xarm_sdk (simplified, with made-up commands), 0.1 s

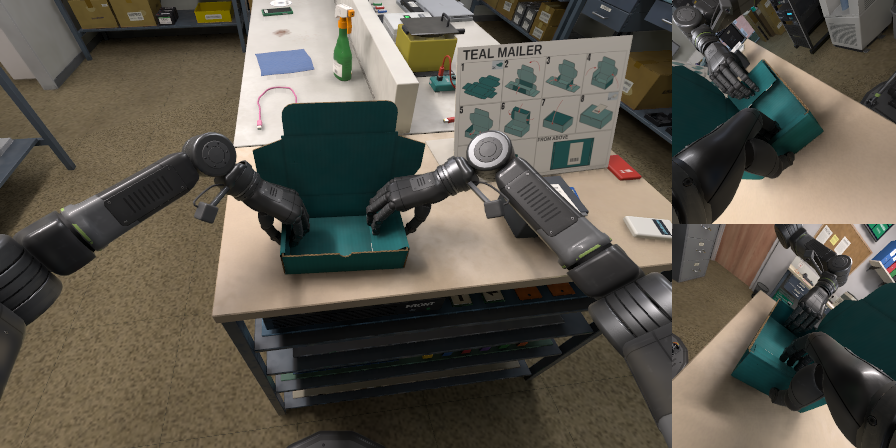R 497 -111 42, -1 25 -97, -5 97 25, 45, tips 15 19 125, 21 78 126, 4 79 125, -13 75 122, -28 76 109. L 485 100 24, 0 -1 -100, 5 100 -1, 5, tips 16 -37 123, 20 -58 125, 4 -57 124, -12 -60 121, -27 -57 109. Base. Head 0 48. Camera 78 0 542, 66 0 -75, 0 -100 0
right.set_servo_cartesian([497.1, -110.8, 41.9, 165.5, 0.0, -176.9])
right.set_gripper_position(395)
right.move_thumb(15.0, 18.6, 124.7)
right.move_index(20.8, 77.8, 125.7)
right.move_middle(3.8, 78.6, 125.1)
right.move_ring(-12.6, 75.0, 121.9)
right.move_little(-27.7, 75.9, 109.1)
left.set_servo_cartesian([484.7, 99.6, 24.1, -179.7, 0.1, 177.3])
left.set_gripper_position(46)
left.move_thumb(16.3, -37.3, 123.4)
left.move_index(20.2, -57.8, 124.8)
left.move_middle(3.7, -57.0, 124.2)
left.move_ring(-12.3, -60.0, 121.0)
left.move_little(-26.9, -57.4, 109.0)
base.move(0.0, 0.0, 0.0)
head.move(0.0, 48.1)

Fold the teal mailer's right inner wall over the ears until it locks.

right.set_servo_cartesian([497.1, -112.7, 36.6, 168.4, -0.2, -176.9])
right.set_gripper_position(218)
right.move_thumb(15.1, 23.5, 123.7)
right.move_index(20.8, 71.7, 124.7)
right.move_middle(4.4, 75.8, 125.2)
right.move_ring(-12.6, 73.6, 121.8)
right.move_little(-27.7, 74.1, 109.1)
left.set_servo_cartesian([484.7, 100.2, 20.5, -179.8, 0.0, 177.2])
left.set_gripper_position(0)
left.move_thumb(15.4, -44.3, 121.4)
left.move_index(20.6, -52.1, 123.0)
left.move_middle(4.7, -56.0, 124.2)
left.move_little(-27.0, -57.8, 109.0)
base.move(0.0, -0.1, 0.0)
